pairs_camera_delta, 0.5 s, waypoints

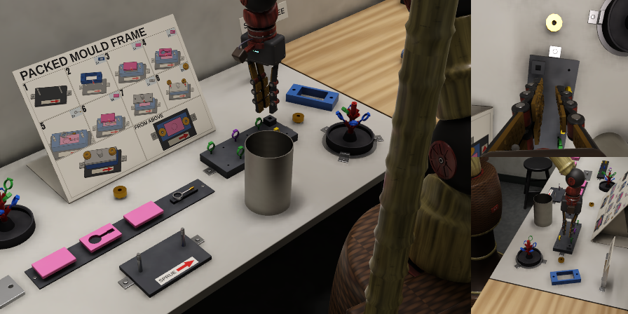R 76 -127 1599, 10 80 59, 78 31 -55, 18. Camera 1739, -1 -81 -59

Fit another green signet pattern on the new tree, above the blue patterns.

position x=-20 y=+10 z=+18 rotation rx=+0.7 ry=+5.0 rz=+9.6
